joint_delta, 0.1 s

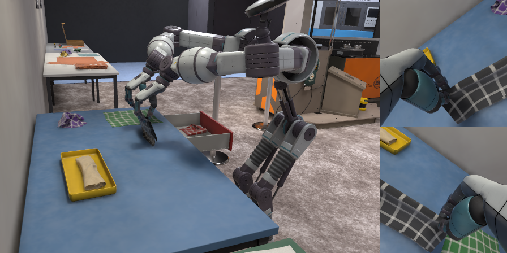R joints 124 45 -106 112 57 -67 76, 748 -124 983, -3 -1 -100, 100 0 -3, 0, tips 21 51 151, 28 69 154, 5 64 152. L joints 123 41 -104 110 57 -70 78, 750 96 983, -4 1 -100, -100 -1 4, 0, tips 24 -54 151, 31 -72 154, 6 -68 152. Torso joints 453. Base. Camera 1093 1460 1433, -36 -88 -33, -93 36 4

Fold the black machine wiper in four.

R495499500493505503495500t504526488i501481492m501495497 L495498500495502501497500t501478490i498520492m500505498 B500500500
